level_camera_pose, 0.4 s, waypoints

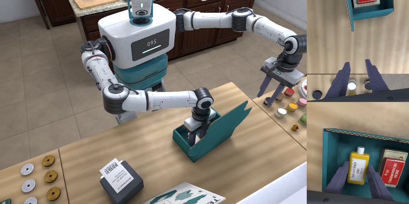R 184 793 462, 6 99 -9, 83 0 56, 45. L 466 640 579, 0 100 0, -56 0 83, 40. Base. Camera 826, -1 75 66, 100 1 0
R546698366506599491583500556045 L617660395500600500444500583040 B500500500

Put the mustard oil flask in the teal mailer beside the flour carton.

R546702366506599491583500556041
